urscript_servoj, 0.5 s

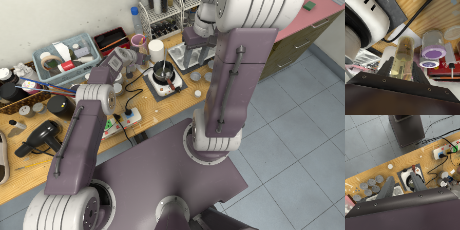R joints 30 12 116 8 55 -25, 338 -313 285, 2 11 -99, 15 98 11, 50. L joints -30 90 30 39 21 -51, 634 -213 83, 47 -53 -71, 75 66 1, 53. Torso joints 683. Camera -7 -31 820, 34 -19 -92, -49 -87 0
servoj([0.5164, 0.2084, 2.0205, 0.1320, 0.9538, -0.4444]) # right
rq_move(138) # right
servoj([-0.5254, 1.5767, 0.5178, 0.6864, 0.3608, -0.8920]) # left
rq_move(131) # left
set_torso([0.683])

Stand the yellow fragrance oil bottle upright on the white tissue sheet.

servoj([-0.5253, 1.5854, 0.5008, 0.6733, 0.3668, -0.8675]) # left
rq_move(97) # left
